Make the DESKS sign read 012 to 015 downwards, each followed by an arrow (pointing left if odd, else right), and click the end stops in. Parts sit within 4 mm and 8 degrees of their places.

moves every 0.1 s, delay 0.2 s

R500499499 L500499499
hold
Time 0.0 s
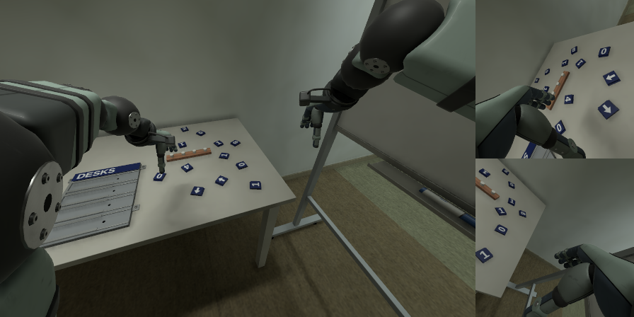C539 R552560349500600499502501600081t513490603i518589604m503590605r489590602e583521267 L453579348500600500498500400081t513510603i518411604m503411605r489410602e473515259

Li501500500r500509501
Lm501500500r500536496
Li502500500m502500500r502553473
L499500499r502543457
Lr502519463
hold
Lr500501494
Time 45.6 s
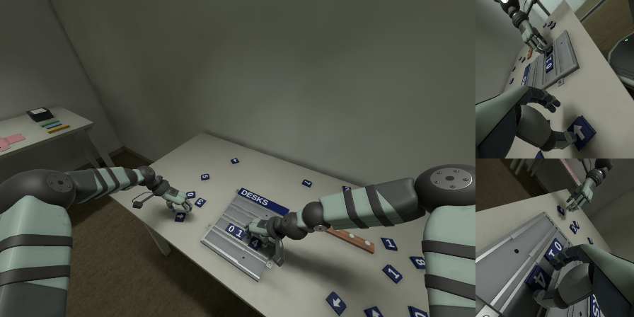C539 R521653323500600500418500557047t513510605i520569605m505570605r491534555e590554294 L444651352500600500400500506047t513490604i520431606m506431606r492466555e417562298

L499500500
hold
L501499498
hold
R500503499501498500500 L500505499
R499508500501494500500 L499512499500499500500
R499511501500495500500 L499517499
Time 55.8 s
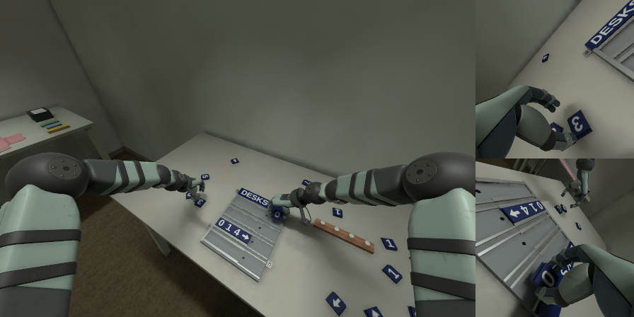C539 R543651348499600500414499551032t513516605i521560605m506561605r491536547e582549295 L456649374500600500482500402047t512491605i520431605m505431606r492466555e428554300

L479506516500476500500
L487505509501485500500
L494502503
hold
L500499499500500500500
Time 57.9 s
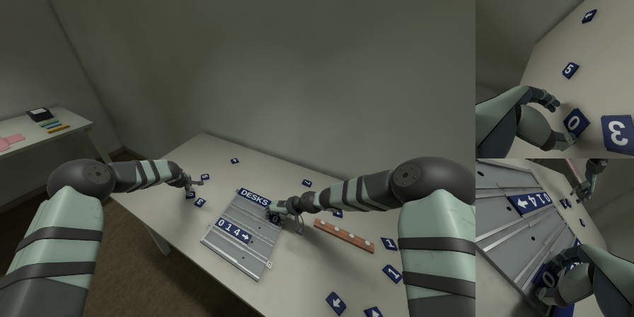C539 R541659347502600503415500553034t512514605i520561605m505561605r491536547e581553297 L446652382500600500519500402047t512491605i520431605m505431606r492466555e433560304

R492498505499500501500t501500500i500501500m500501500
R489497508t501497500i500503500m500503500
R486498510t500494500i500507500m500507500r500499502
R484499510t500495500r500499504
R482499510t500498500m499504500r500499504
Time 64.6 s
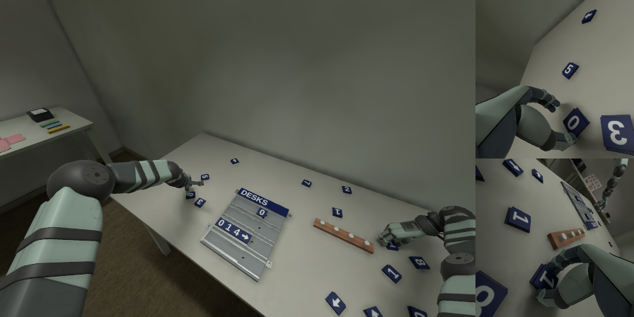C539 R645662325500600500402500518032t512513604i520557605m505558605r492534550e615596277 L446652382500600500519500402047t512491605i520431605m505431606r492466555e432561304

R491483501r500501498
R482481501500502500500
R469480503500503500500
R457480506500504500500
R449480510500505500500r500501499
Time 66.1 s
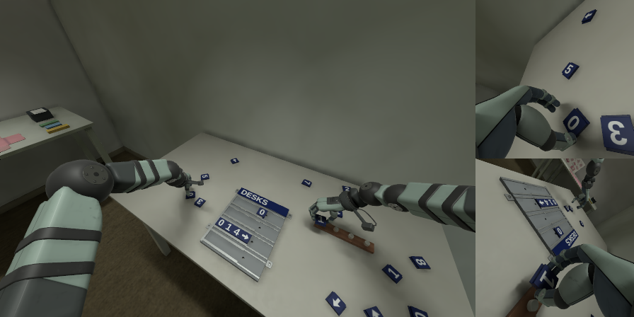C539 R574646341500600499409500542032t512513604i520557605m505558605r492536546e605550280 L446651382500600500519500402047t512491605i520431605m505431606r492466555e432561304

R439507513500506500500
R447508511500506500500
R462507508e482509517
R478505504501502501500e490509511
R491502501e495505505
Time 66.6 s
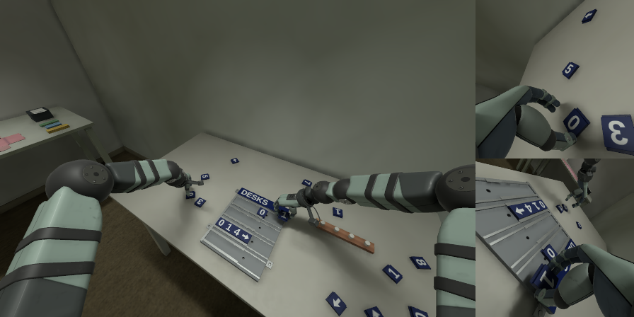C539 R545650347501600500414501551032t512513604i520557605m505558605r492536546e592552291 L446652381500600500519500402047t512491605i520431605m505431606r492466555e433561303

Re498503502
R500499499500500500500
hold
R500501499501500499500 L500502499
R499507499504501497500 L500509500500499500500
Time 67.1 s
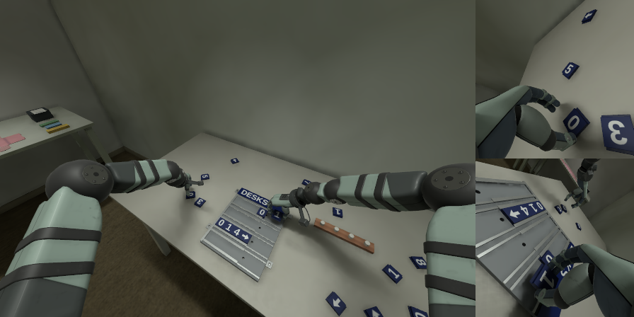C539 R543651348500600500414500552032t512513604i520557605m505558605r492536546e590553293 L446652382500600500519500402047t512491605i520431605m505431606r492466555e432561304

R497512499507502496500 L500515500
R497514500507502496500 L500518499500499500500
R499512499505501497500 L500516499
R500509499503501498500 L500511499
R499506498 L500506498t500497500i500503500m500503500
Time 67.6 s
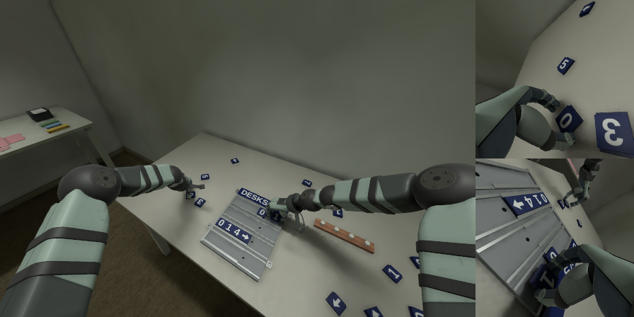C539 R542657348506599509416500554032t512513604i520557605m505558605r492536546e588555294 L446659382500600500521500402047t512491605i520431605m505431606r492466555e434566305

R498503497 L500502499t500495500i500505500m500505500
R497501496499499501500 Lm500505500
R497500497498499502500 Lt500495500i500505500m500505500
R497500498496500502500t501510499i500496500m500495499 Lt500496500i500505500m500506500
R497500499494500503500t501502500i500499500m500499500 Lt500496500i500505500
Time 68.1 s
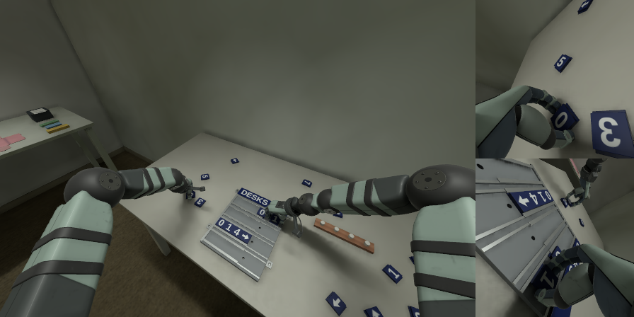C539 R541659348505599509416500554032t512513604i520557605m505558605r492536546e588556295 L446661382500600500521500402037t512486605i520436605m505436605r492466555e434567306

R497499501494500504500t501500500i500501500m500501500 L499500498t500501500i501500500m500503500
R497499502495500503500t501500500 Lt501495499i500502499m500502499
R496498503497500502500t501500500i500501500m500501500 L499497498t501488498i500504499m500504498r500500498
R494497505t501499500i500501500m500501500 L500492498t501484497i499507499m500506498
R491497508t501496500i500504500m500504500 L502486497500501500500r500500497
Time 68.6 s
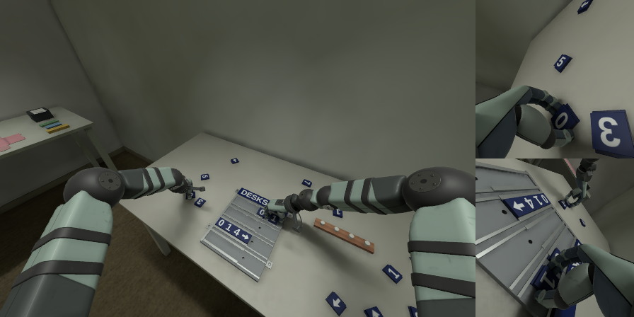C539 R540659349500600500416500554036t512511605i520559605m505559606r492536546e587558296 L446660382500600500521500402034t513484604i520439605m505439605r492466555e434567305

R487498509t500494500i500509500m500510500r500499504 L507482492500506500500i499508499m499507498
R484499509t500496500 L514480483500514500500r500500498
R482499510t500500499i500506500r500499504 L524477473500524500500r500500498
R483499509t500503500r500499505 L532478464500531500500
R487499507 L537482460500535500500r500500498
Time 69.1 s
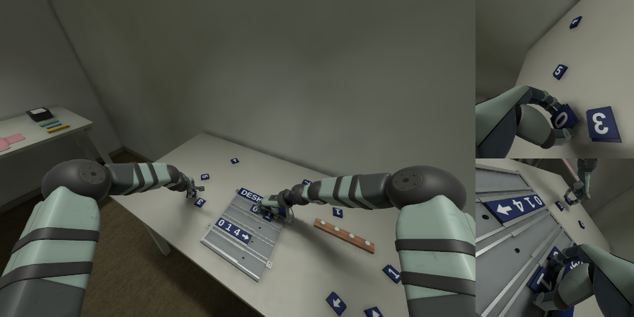C539 R532658354500600500416500554049t512506604i520568605m506569606r492535550e582560299 L452651375500600500501500400032t512484604i520439605m505439605r492466551e430557301

R492497504r500500504 L538487459500537500500
R497493501t500501500r500500502 L538491459500537499500t501485497r500499498
R502488500500502500500 L538495459500537499500e495496496
R507483499500507500500 L539496458500537500500e500498499
R514483499500514500500 L539498458500537500500
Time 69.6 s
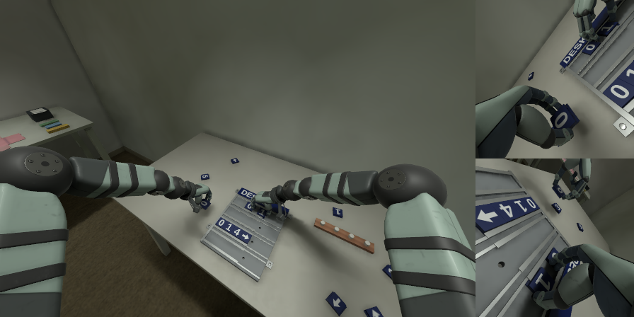C539 R529656356500600500416500555047t512509604i520569605m506570606r492534555e579559300 L473645354500600500438500421032t512484604i520439606m505439605r492465548e425548295

R524486499500524500500 L539499458499537500500r500499499
R532490500500532500500e518489488 L539500458499537500500
R536492500500536500500 L539502459500537500500
R537494499500538500500 L538503459500537499500
R537495499500538500500 L537504458499537499500
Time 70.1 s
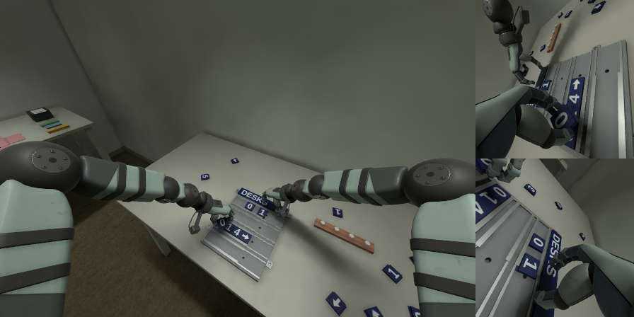C539 R542649357500600500450500586047t513509604i520569605m506570606r492534555e586552294 L494646333499600501402499478032t512484604i520439606m505439605r492464547e432546297

R536495500500538500500 L537506459499536500500
R536496500500538500500 L537507460500535500500
R536497500500538500500 L532507465500530499500
R536498500500538500500 L523507474500522499500
R536499500500538500500 L513505485500513500500
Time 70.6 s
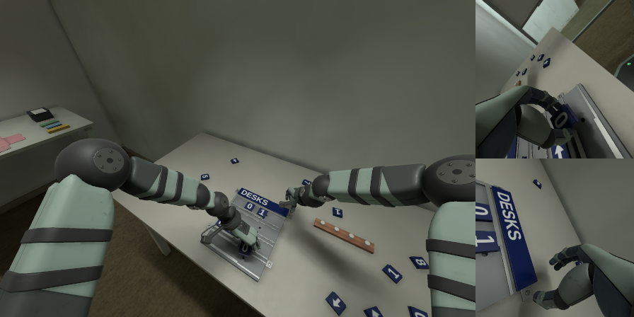C539 R561647357500600500517500598047t512509604i520569605m506570606r492534555e586548292 L513649312500600500409500541032t512484604i520439606m505439605r492464547e451548301

R535499499500538500500 L504502493500506500500
R535500499500538500500 L500500498
R536501500500538500500
R536502500500539500500
R536502500500538500500
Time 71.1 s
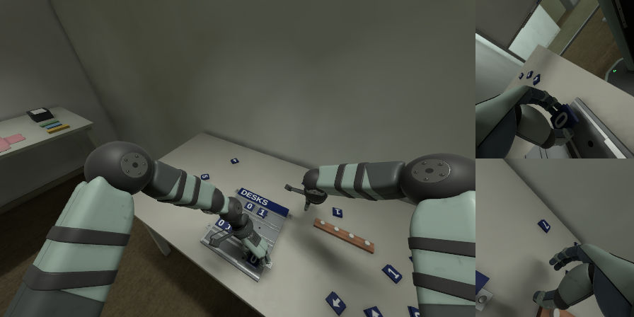C539 R581647357500600500577500564047t512509604i520569605m506570606r492534555e581552297 L517650308500600500415500553032t512484604i520439606m505439605r492464547e456549302

R536503499500538500500
R536504499499538500500 Lt500486497m500507499
R535505499499536500500e478537516
R532506499500532499500e474540514
R528505499500528499500e473549512
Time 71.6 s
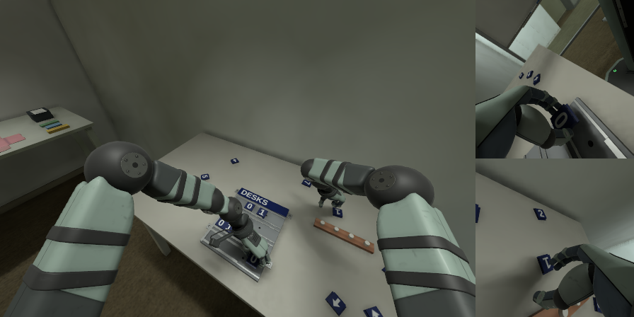C539 R601650357499600499600501498047t512509604i520569605m506570606r492534555e573566303 L517650308500600500415500552032t512484604i520439606m505439606r492464547e456549302

R521503500501522500500e478550509
R513502501501516500500e485542503
R506501499500509500500e491527500
Re498511500
hold
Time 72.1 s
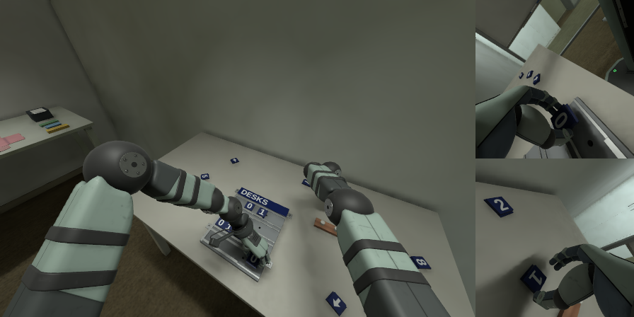C539 R611652358500600500593500463047t513509604i520569605m506570606r492534555e564585306 L517650308500600500415500552032t512484604i520439605m505439606r492464547e456549301

hold
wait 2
R500499497
R501499496
hold
R500498496
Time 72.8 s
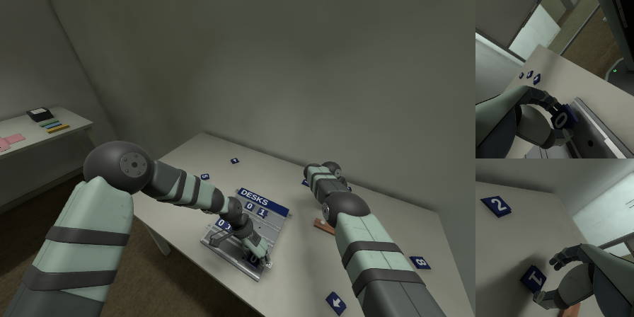C539 R611652358500600500593500462047t513509604i520569605m506570606r492534555e565585306 L517650308500600500415500552032t512484604i520439606m505439606r492464547e456549301

hold
hold
R500507498501499499500 L499505498503499498500
R502515498 L499511497505498497500
R502518498500499500500 L499514497505498497500
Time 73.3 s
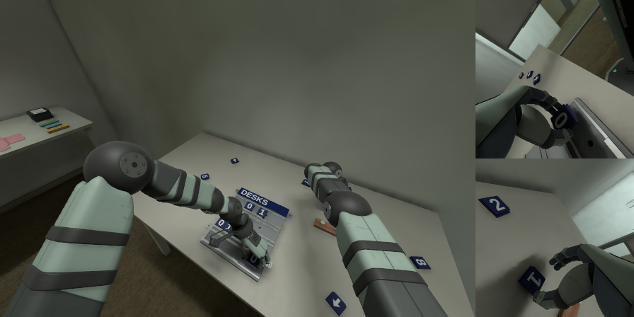C539 R612652358500600500593500463047t513509604i520569605m506570606r492534555e565585306 L517650308500600501415500552032t512484604i520439605m505439606r492464547e456549302

R501516498 L500512498504499497500
R499513498 L500510498
R499507498t500502500i500498500m500498500 L499508498501500499500
R499503497t500505500i500495500m500495500 L498504497t502486497
Ri500495500m500495500 L496501496
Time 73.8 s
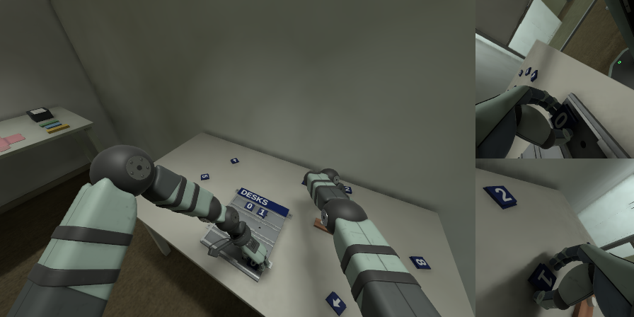C539 R612661358500600500593500464047t513510604i520569605m506570606r492534555e565592306 L517657308505600507414500550032t512484604i520439606m505439606r492464547e456553303

Rt500505500i500495500m500495500 L496501497499500501500
Rt500504500i500495500m500495500 L497501498498500502500t501489498i500506499m500505498
Rt500504500i500495500m500495500 L497500499496500503500t501496500i500502500m500502500
Rt500499500i500499500m500495500 L496500500495500503500t500501500i500499500m500499500
R498499498i500501500m500495500 L496499501496500503500
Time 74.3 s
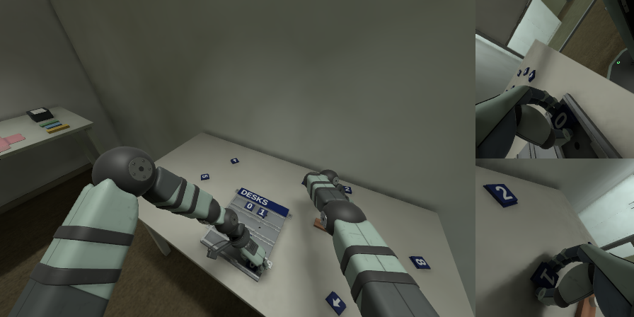C539 R613662358500600500593500464035t513515605i520562605m505564605r492534555e565592306 L516658307503600506414500550033t511484604i520439606m505438606r492464547e456553303

R498498497t500504500i500497500m500499500 L496498503497500502500t501501500i500499500m500499500
R498494497t501511498i499494499m500498499r500500498 L494498506i500499500m500499500
R499488497500499500500t501517497i499492498m500495498 L490498509t501503500i500497500m500497500
R495483494500495500500r500500497 L486499510t500506500i500493500m500493500r500501502
R489481490500490500500t501515497i499491498m499493498e513452500 L483499510t500505500i500494500r500501504
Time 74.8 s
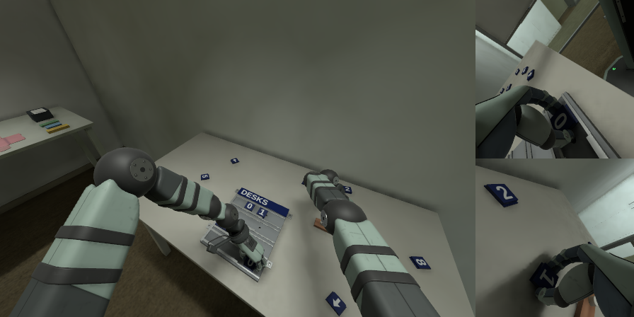C539 R612660358500600500593500464033t513516604i520561606m506562605r492534554e565590306 L513657309500600500414500550037t512486605i520437606m505437606r492464547e455554303

R481481487500485500500r500500498e519439494 L484499508r500501504
R476483486500481500500r500500498e519445489 L487499507m500499500r500501505
R475486485500479500500r500500498 L489500506t501500500r500501504
R472487483500475500500 L490499506r500500503
R465488480500469500500r500500498 L491499505r500500502
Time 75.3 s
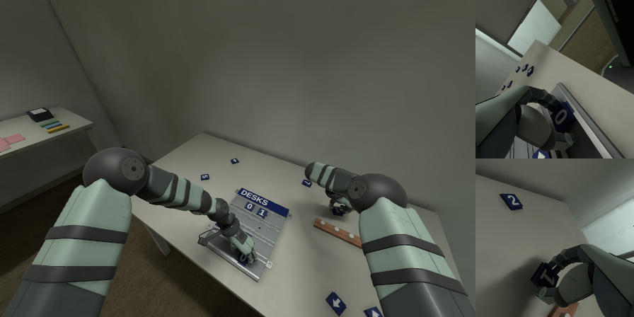C539 R604652353500600500599500488032t512516604i520561605m505561605r492534551e574562302 L506657314500600500414500550048t512491605i520431606m505430606r492466553e450554304

R459490476500465500500 L493497503
R457493474499463500500 L496492500
R457496474499462500500r500501498 L495486502500498500500e491494497
R458497475500462500500 L491483508500495500500
R457498476500462500500 L481481518500489500500
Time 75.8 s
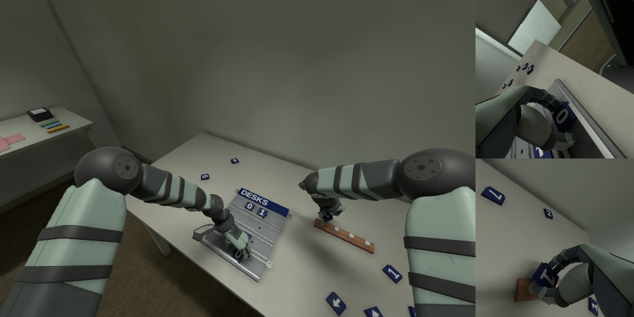C539 R585646343500600500588500547032t512516604i520561605m505561605r492534549e579544293 L503655316500600500413500550048t513491605i520430606m505430606r492466555e448552303

R457499476500463500500 L469481529500482500500
R457499476500462500500r500501500e511495492 L460483537500477500500
R457500476500462500500e515499492 L456488541500475500500
R458500476500463500500e517502493 L456493541500474500500
R459501476500462500500 L457495542501474500500
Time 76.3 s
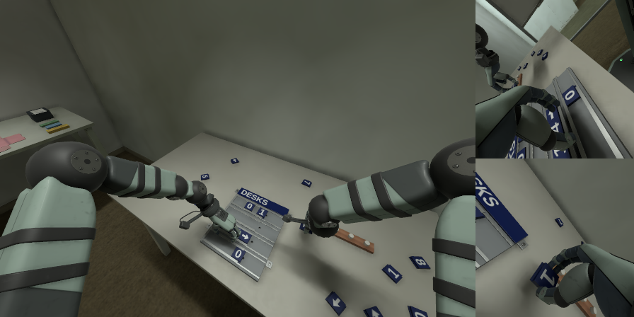C539 R563646331500600500536500593032t512516604i520561605m505561605r492535547e583539288 L488646330500600500403500523048t513491605i520430606m505430606r492466555e432549299

R459502477500462500500 L457496542501474501500
R458504476500462500500 L456499541500474501500
R459504476500462500500 L456501541500474500500
R458505476500461500500 L456503542500474500500
R459505477500462500500 L458505540500475500500
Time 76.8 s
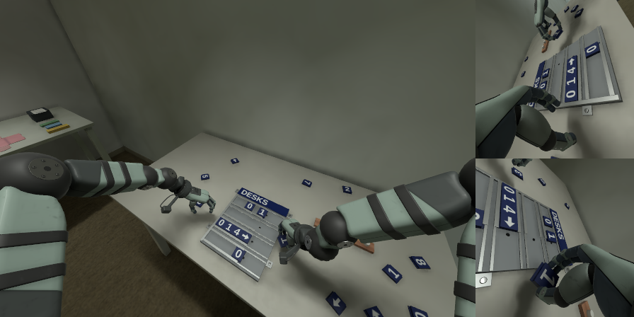C539 R540647318500600500468500595032t512516604i520561605m505561605r492536547e592543286 L464645353500600500403500475048t513491605i520430606m505430606r492466555e420554296

R461507478500464500500 L459507539501476500500
R468507482500470500500 L466507533501480500500
R477506486500478500500 L476507523501485501500
R487504491500487500500 L487505512500492501500
L496501503500497500500
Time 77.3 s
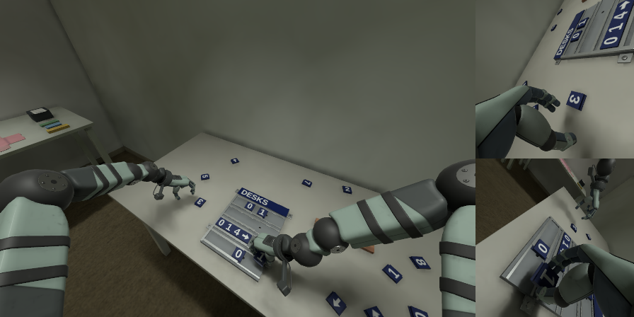C539 R521650307500600500418500558032t512516604i520561605m505561605r492536547e590550292 L443648373500600500422500437048t513491605i520430606m505430606r492466555e417563298

hold
R501499499
hold
hold
Rt500515497i500492499
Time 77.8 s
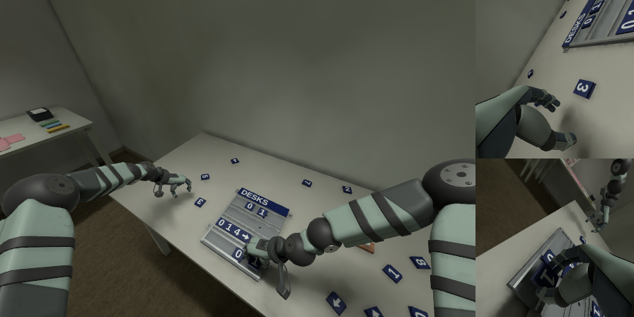C539 R518651306500600500414500552032t512516604i520561605m505561605r492536547e589550292 L441649375500600500425500434048t513491605i520430606m505430606r492466555e417565299

R501500501
hold
R501500500
R501500499
hold
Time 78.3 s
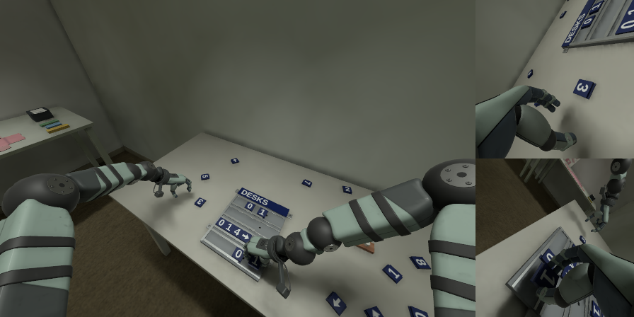C539 R519651306500600500414500552032t511516604i520560606m505561605r492536547e589550292 L441649375500600500425500434048t513491605i520430606m505430606r492466555e417565298

hold
R499504500502502499500
R498510501504504498500
R498513500505504497500
R499512499504502498500e493513509
R500510499503501499500e497512507
R501508499t502515497i498492498m500493498e500510504
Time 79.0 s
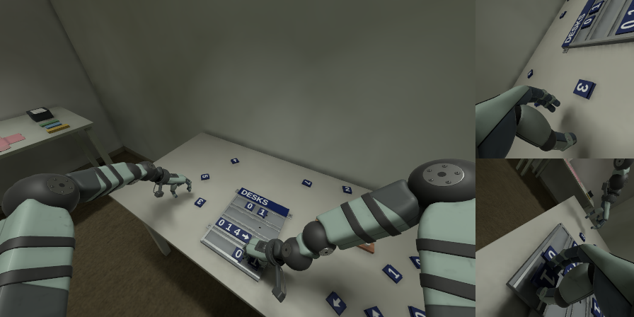C539 R518655307503600505417500556032t511516604i520560606m505561605r492536547e585554296 L441649375500600500425500434048t513491605i520430606m505430606r492466555e417564298

R500505498
R498502497
R497501497499500500500
R497502497497500501500t503513498i500493499m500494499
R498501498496500502500t501505499i500497499m500498499
